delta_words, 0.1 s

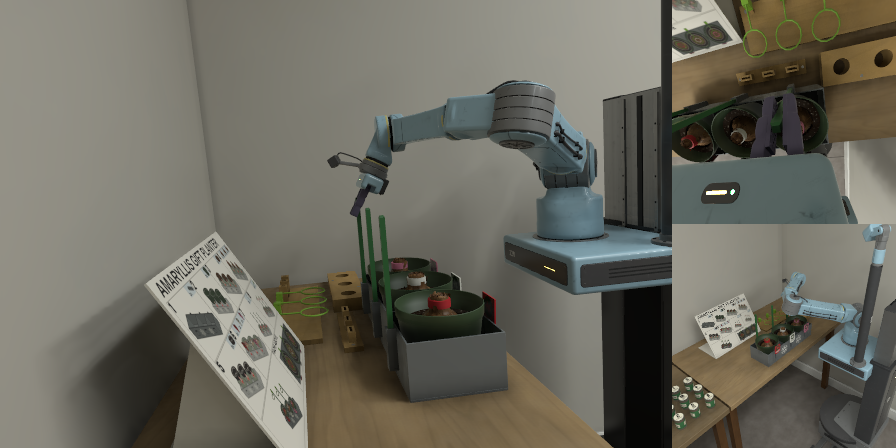R 35 103 1036, -49 87 -4, -7 0 100, 8. Base. Camera 369, -1 12 99, 100 9 0

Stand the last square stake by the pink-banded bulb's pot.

R down 11 open 14 B500500500
